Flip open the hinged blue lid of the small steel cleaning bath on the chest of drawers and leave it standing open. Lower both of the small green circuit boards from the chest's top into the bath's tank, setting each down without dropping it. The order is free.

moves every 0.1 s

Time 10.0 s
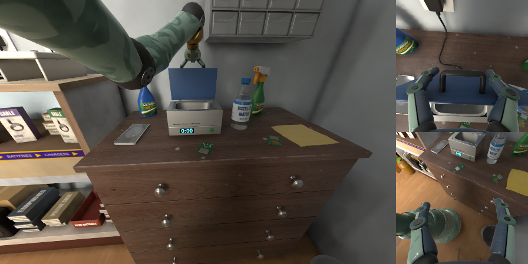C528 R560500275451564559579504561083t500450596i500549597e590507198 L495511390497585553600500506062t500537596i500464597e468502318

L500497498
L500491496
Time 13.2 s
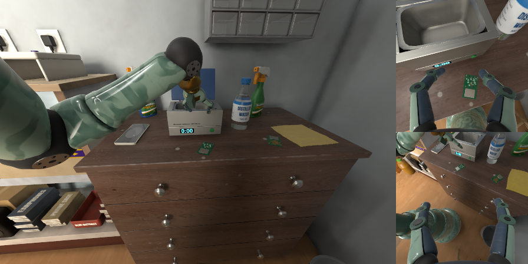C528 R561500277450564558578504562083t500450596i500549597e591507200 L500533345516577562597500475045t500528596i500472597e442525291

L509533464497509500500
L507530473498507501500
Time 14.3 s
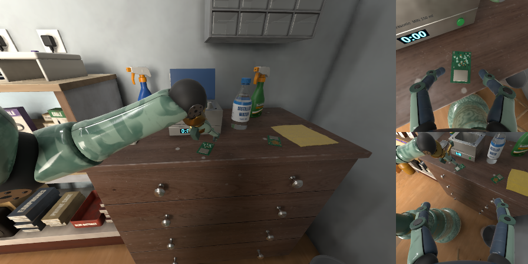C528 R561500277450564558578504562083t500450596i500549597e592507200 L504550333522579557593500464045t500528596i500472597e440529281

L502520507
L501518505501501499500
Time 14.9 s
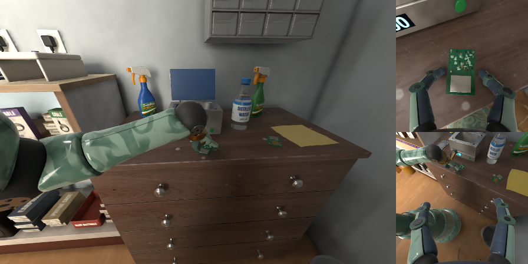C528 R561500277450564558578504562083t500450596i500549597e591507200 L505559336523579558593500464045t500528596i500472596e441530280

hold
Lt500488501i500512501
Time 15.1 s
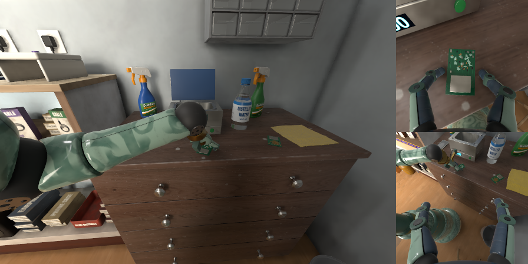C528 R561500277450564558578504562083t500450596i500549597e591507200 L505559336523578558593500464045t500528596i500472596e441531280

hold
Lt500488500
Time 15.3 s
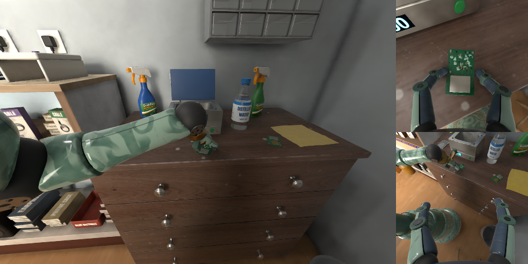C528 R561500277450564558578504562083t500450596i500549597e591507200 L506559336523578558593500464038t500524597i500476597e441531280

Lt500495499i500504499
Lt500487496i500515495
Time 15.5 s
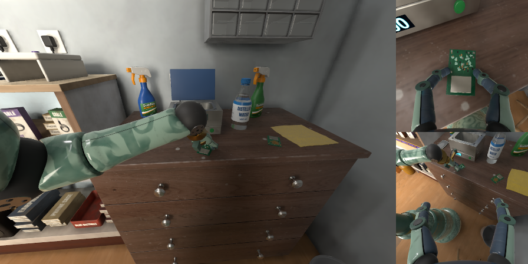C528 R561500277450564558578504562083t500450596i500549597e591507200 L506559336523578558593500464030t500520597i500479597e441531280

Lt500480492i500527488
Lt500476489i500531484
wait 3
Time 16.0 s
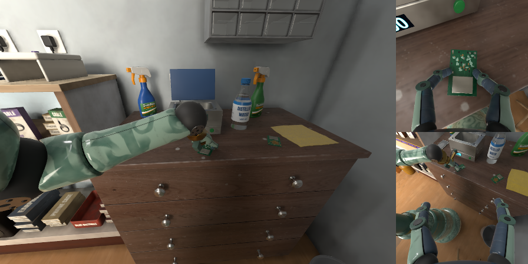C528 R561500277450564558578504562083t500450596i500549597e591507200 L506559336523578558593499464027t500520596i500482596e441531280

L498498499
L497492499
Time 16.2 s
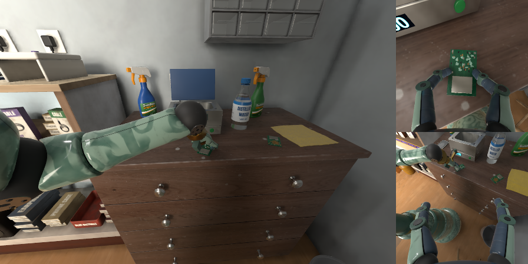C528 R561500277450564558578504562083t500450596i500549597e591507200 L505559336523579557593500464027t500519596i500481596e441531280

L496480500500498500500t500480492i500527487
L495469501501495500500t500487496i500519493
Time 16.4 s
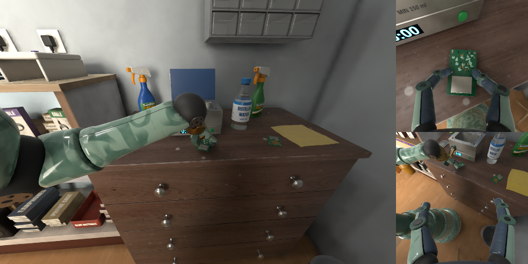C528 R561500277450564558578504562083t500450596i500549597e591507200 L504554336521579558594500466027t500519596i500481597e440530281

L494460505501492500500t500489497i500516495e505496513
L492455509501489500500e508495519
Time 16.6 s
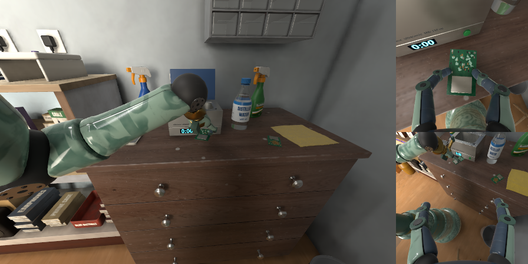C528 R561500277450564558578504562083t500450596i500549597e591507200 L503544338517578560596500472027t500519596i500481597e441529283

L489456516502488500500e511494522
L487460524502487500500e513493523
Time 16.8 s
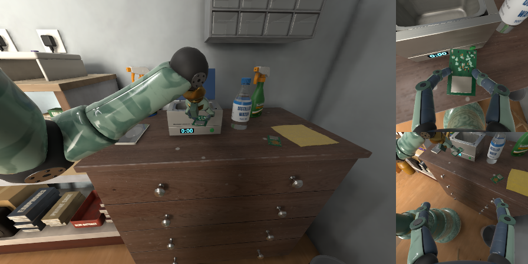C528 R561500277450564558578504562083t500450596i500549597e592507200 L500535342512577562598500482027t500519596i500481597e443528288

L485468533501486500500e513490524
L483478539500487500500
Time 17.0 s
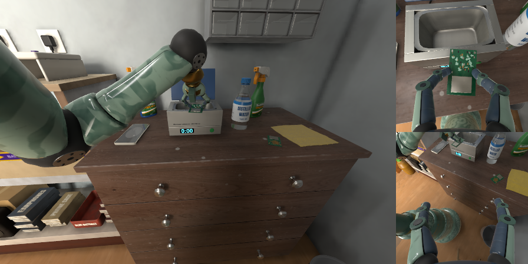C528 R561500277450564558578504562083t500450596i500549597e591507200 L497529350505577564600500492027t500519596i500481597e446526293

L483488542500488500500
L484494542501489500500
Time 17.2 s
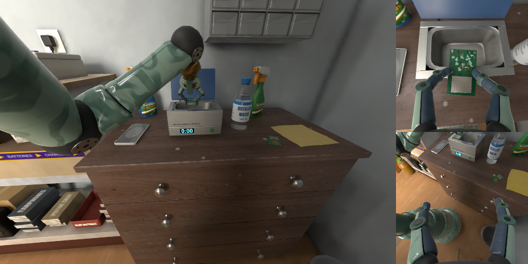C528 R561500277450564558578504562083t500450596i500549597e591507200 L494527357501577563600500499027t500519596i500481597e448524297

L486498536501492500500
L489500527500494500500
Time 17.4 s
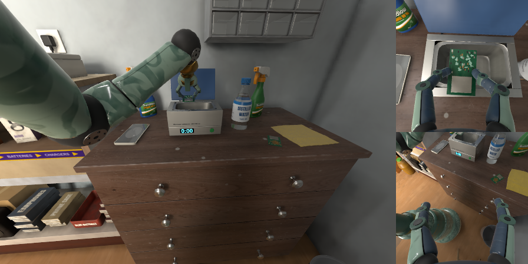C528 R561500277450564558578504562083t500450596i500549597e591507200 L490527367496577564600500506027t500519596i500481597e450522300

L494500514
hold
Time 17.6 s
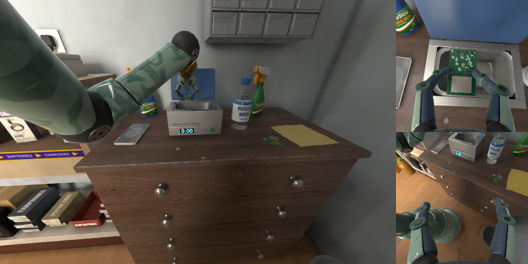C528 R561500275451564559579504561083t500450596i500549597e590507198 L491527369496577563600500507027t500519596i500481597e451521302

hold
hold
L500506500497500500500
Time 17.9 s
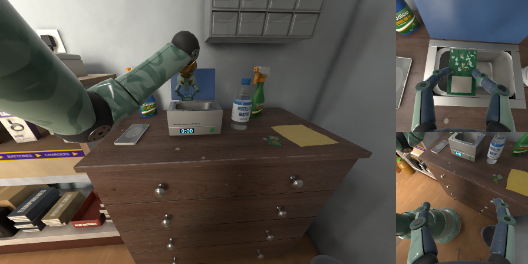C528 R561500276450564558578504562083t500450596i500549597e591507200 L490527369495577563600500508027t500519596i500481597e451521301

L501514501493499500500e504498503
L501520502489499499500
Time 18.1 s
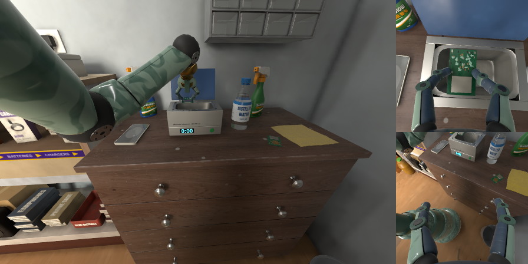C528 R561500277450564558578504562083t500450596i500549597e591507200 L490530370494580559600501509027t500519596i500481597e452521302

L500523502487499498500
L500524501488500499500
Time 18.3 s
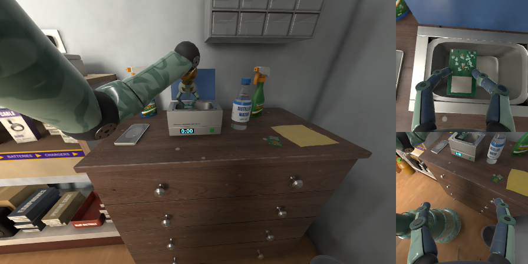C528 R561500277450564558578504562083t500450596i500549597e591507200 L490536370495586551600500509027t500519596i500481597e454521302

L500523500491500499500
L500519500495500499500
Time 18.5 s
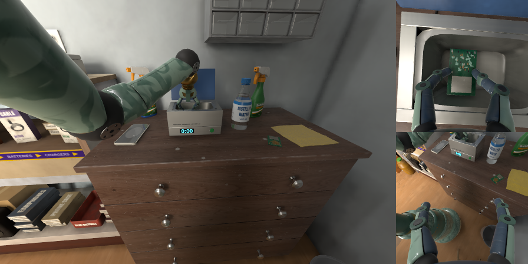C528 R561500275451564559579504561083t500450596i500549597e590507198 L491542370496589545600500508027t500519596i500481597e455521303

L499515499498500500500
L499511499499500500500
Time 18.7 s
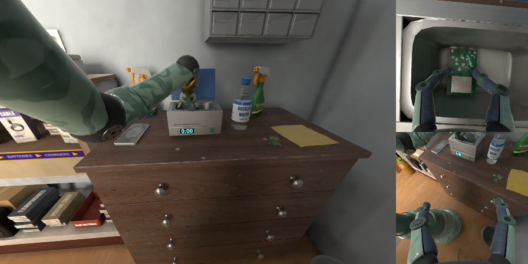C528 R561500275451564559579504561083t500450596i500549597e590507198 L491545370497590543600500508027t500519596i500481597e456522302

L500508499
L500506499
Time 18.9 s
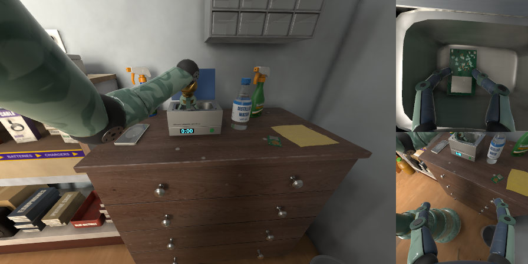C528 R561500276450564558578504562083t500450596i500549597e591507199 L490547370496590542600500509027t500519596i500481597e456522302

hold
L499501498
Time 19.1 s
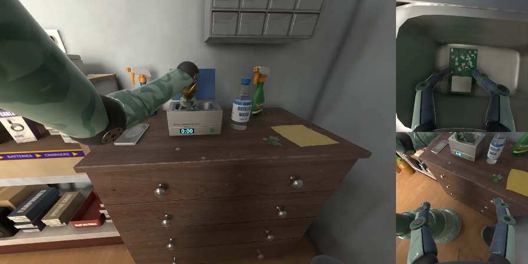C528 R561500275451564559579504561083t500450596i500549597e590507198 L491548370497590543600500508027t500519596i500481597e456522302

Lt500488496i500517494
Lt500492498i500512497
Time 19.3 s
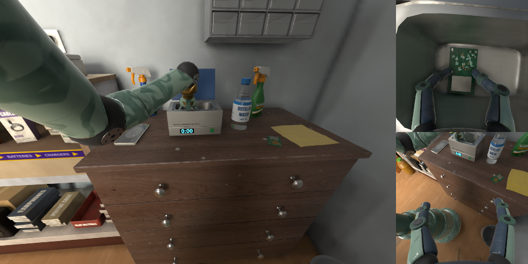C528 R561500275451564559579504561083t500450596i500549597e590507198 L491548370497590543600500508027t500519596i500481597e456523302

Lt500499500i500503499
Lt500504500i500497500
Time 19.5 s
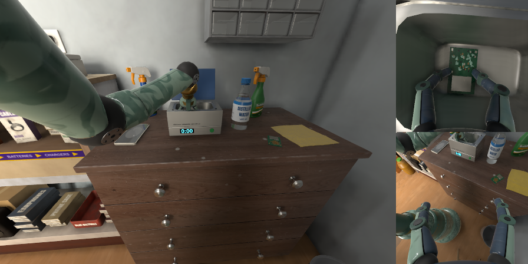C528 R561500275451564559579504561083t500450596i500549597e590507198 L491548370497590543600500508027t500519596i500481597e456523302

Lt500505500i500496500
Lt500506500i500495500
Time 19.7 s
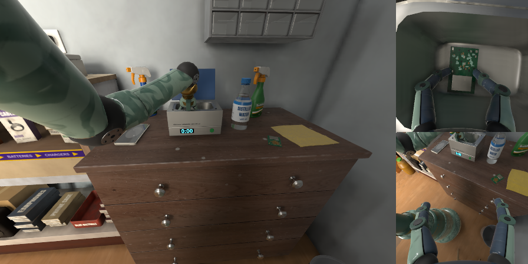C528 R561500276450564558578504562083t500450596i500549597e591507199 L490548370496590542600500509030t500521596i500480596e456522301

Li500497500
hold
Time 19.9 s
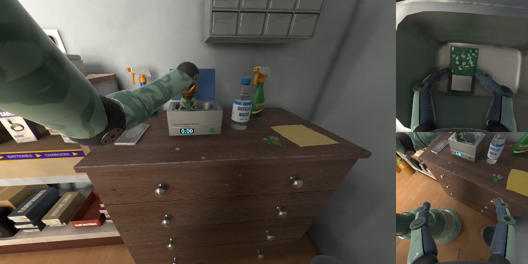C528 R561500276450564558578504562083t500450596i500549597e591507200 L490548370496590542600500509035t500524596i500478597e456522301

Lt500500501
Lt500499500
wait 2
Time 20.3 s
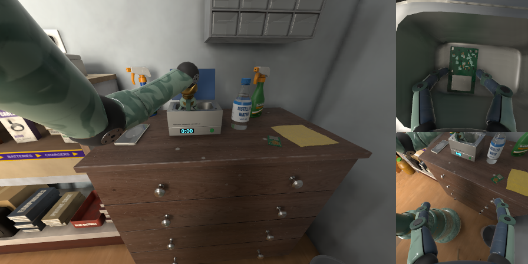C528 R561500277450564558578504562083t500450596i500549597e591507200 L490548370496590542600500509037t500525597i500477596e456522301

L500492500t500502500i500497500
L502483499
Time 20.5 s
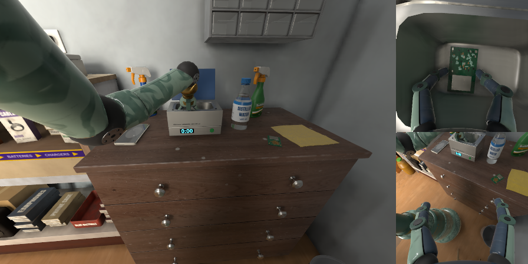C528 R561500277450564558578504562083t500450596i500549597e591507200 L490547370496590542600500509037t500524596i500477596e456522302

L505472498
L509465496t500503500i500497500
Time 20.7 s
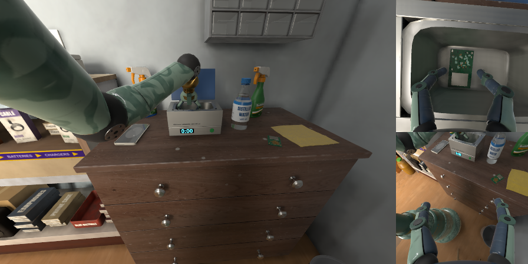C528 R561500275451564559579504561083t500450596i500549597e590507198 L492541370497590543600500508040t500526596i500475596e457521303

L519465492501502500500e511491511
L530470486502504500500e516494509
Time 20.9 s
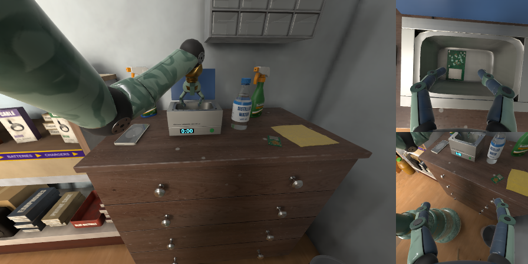C528 R561500275451564559579504561083t500450596i500549597e590507198 L495536369497590543600500507042t500527596i500474596e459519306

L541480480504507500500e522499504
L549490476505509500500e526503499
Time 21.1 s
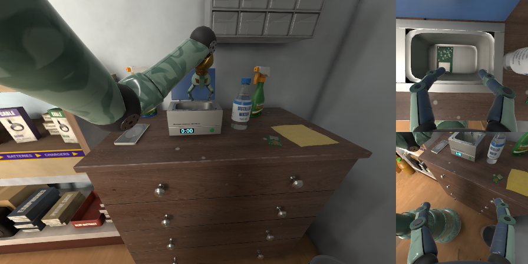C528 R561500275451564559579504561083t500450596i500549597e590507198 L505529365499589546600500502044t500528596i500473596e463519306

L553497475506511500500e528505496
L554502475507512499500e528506494
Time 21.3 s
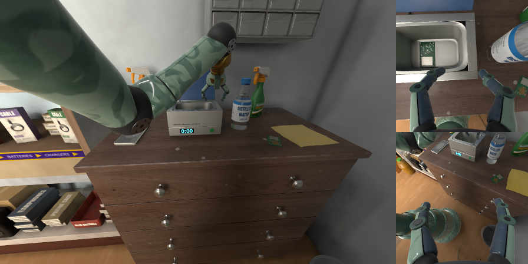C528 R561500276450564558578504562083t500450596i500549597e591507199 L516528360502587550600500495045t500528596i500473596e469520305

L554508476507512499500e527506492
L553511477507512499500e527506491
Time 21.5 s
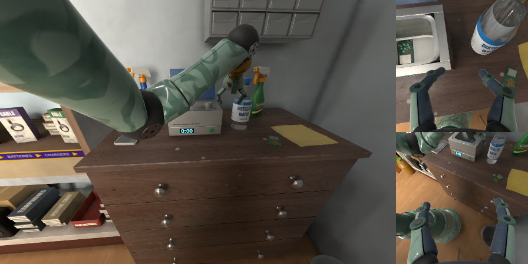C528 R561500276450564558578504562083t500450596i500549597e591507200 L528530355507584554599500486045t500528596i500473596e475521304

L552515477508511498500e527506489
L551519478508511497500e526505487
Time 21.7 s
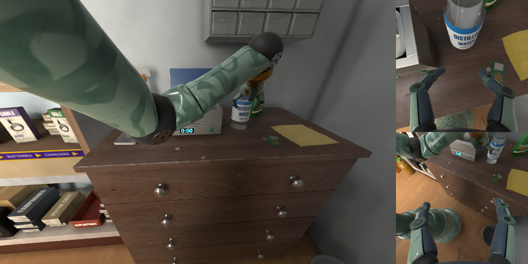C528 R561500276450564558578504562083t500450596i500549597e591507200 L540533350513581558597500478045t500528596i500473596e481523301

L549523481508511497500e525504486
L545527485507510498500e524502487
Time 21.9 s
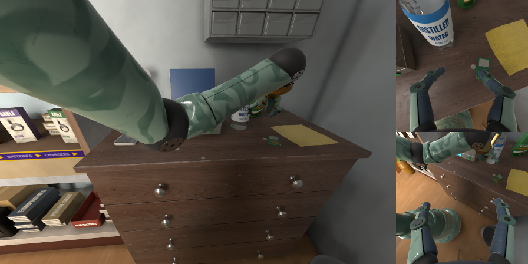C528 R561500276450564558578504562083t500450596i500549597e591507200 L548537347518578560596500472045t500528596i500473596e486524298

L535526490505507498500e521500490
L524522494503504499500
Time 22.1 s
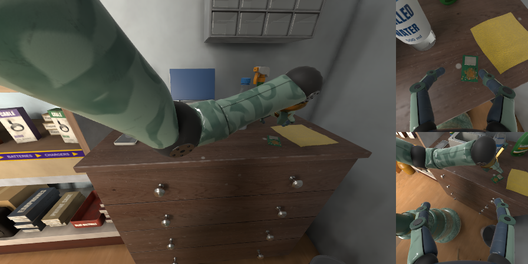C528 R561500276450564558578504562083t500450596i500549597e591507200 L559544344524574563593500464045t500528596i500473596e490524296

L512513497
hold
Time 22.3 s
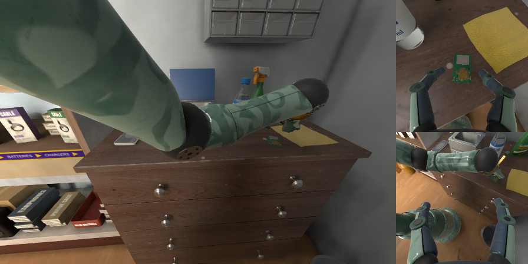C528 R561500276450564558578504562083t500450596i500549597e591507200 L563548343525573563593501463045t500528596i500473596e493524295

L499500499500500499500
hold
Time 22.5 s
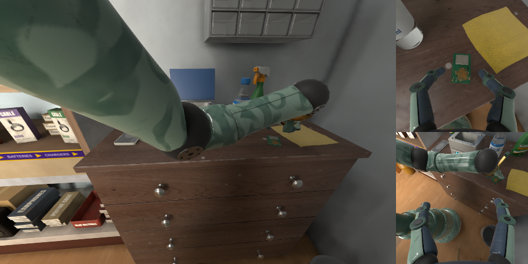C528 R561500276450564558578504562083t500450596i500549597e591507200 L563548343525573563593500463045t500528596i500473596e493524294

hold
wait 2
L498499500
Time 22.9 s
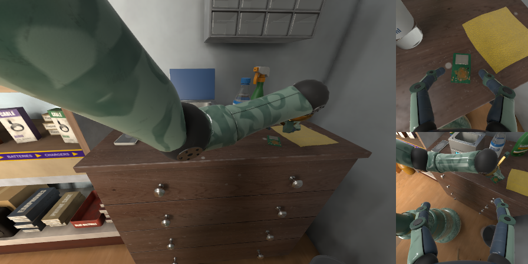C528 R561500276450564558578504562083t500450596i500549597e591507200 L563548343525573563593500463045t500528596i500473596e493524294

L497499501
hold
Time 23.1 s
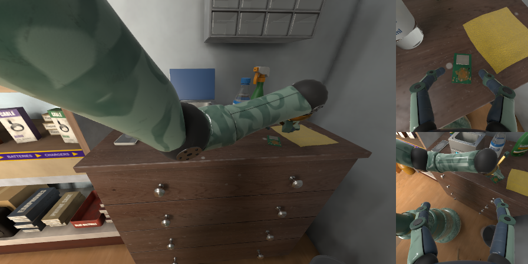C528 R561500276450564558578504562083t500450596i500549597e591507200 L562548344525573563593500463045t500528596i500473596e492524295

hold
hold
L500505502
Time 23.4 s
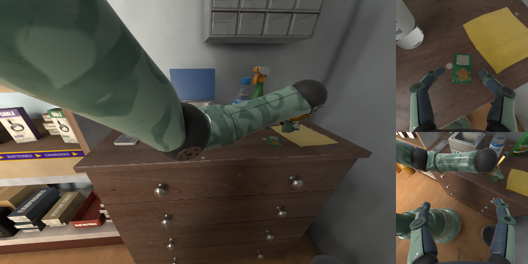C528 R561500276450564558578504562083t500450596i500549597e591507200 L562548344525573563593500463045t500528596i500473596e492524295

L502511505
L503516506500501500500
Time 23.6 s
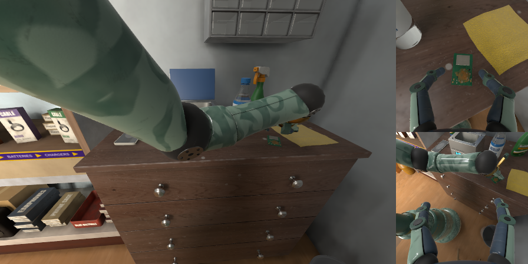C528 R561500276450564558578504562083t500450596i500549597e591507200 L563550344525573563593500463045t500528596i500473596e493524294

L503518506
L501517505
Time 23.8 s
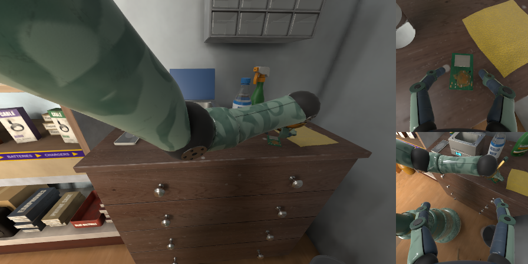C528 R561500276450564558578504562083t500450596i500549597e591507200 L564554346525573563593500462045t500528596i500473596e494523294

L500513502
L499509500
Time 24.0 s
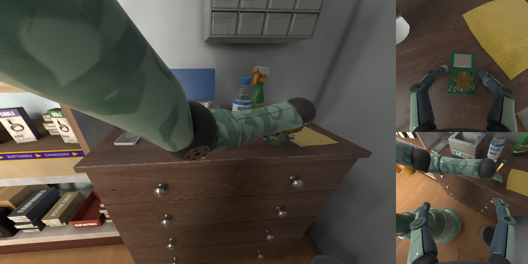C528 R561500276450564558578504562083t500450596i500549597e591507200 L564558347525573563593500462045t500528596i500473596e495523294

L499505500
hold
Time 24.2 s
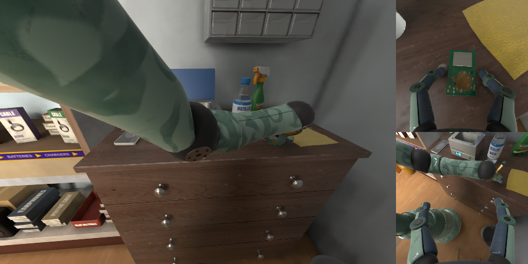C528 R561500276450564558578504562083t500450596i500549597e591507200 L564559347526573563593500462044t500528596i500473596e496523293

hold
Lt500494500i500506500
Lt500488500i500512500
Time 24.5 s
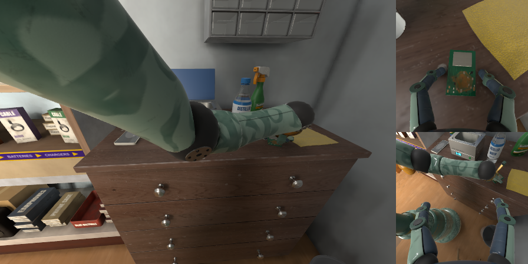C528 R561500276450564558578504562083t500450596i500549597e591507200 L564559347526573563593500462044t500528596i500473596e496523293

hold
Lt500495499i500505499
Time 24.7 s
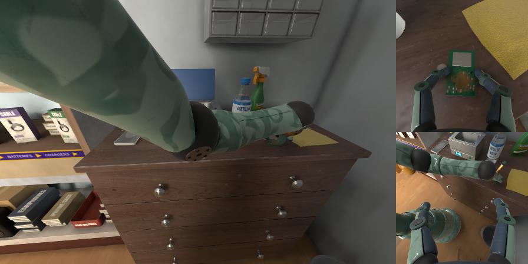C528 R561500276450564558578504562083t500450596i500549597e591507200 L565559347526573563593500462029t500521597i500481597e496523293

L498501500t500487496i500518494
Lt500479491i500528486
Lt500476490i500531483
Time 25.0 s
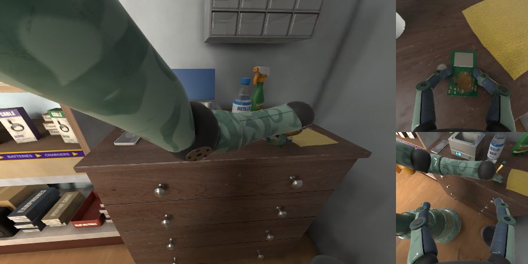C528 R561500276450564558578504562083t500450596i500549597e591507200 L565559347526573563593500462027t500520596i500482596e496523293

hold
hold
L497496499
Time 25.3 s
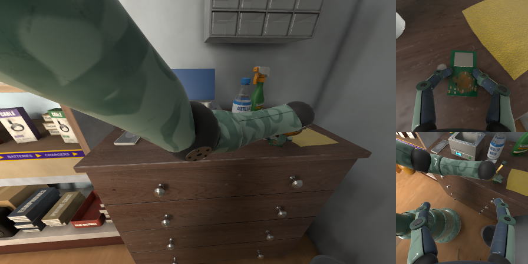C528 R561500276450564558578504562083t500450596i500549597e591507200 L565559347526573563593500462027t500520596i500482596e496523293

L495491498
L489483497t500480492i500528487
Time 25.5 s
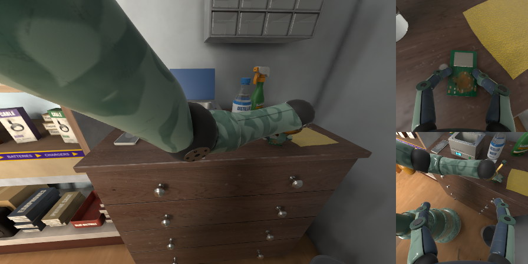C528 R561500276450564558578505562083t500450596i500549597e591507200 L564558347526573563593500462027t500519596i500482596e495524293

L482476496500499500500t500487496i500519493e482504506
L472471496500497500500t500489497i500516495e476505507
